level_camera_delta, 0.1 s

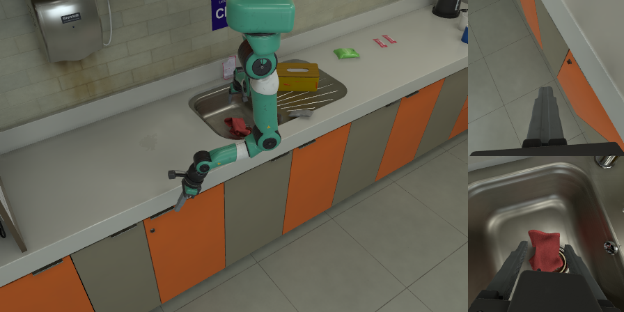R 17 1200 1740, -9 89 44, 98 0 21, 60. L -209 1214 1049, -43 90 -9, -20 0 98, 0. Base. Camera 2132, 0 67 74, 100 0 0

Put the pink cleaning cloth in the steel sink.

R501468498507500502500 L500500500500500500501 B500500500
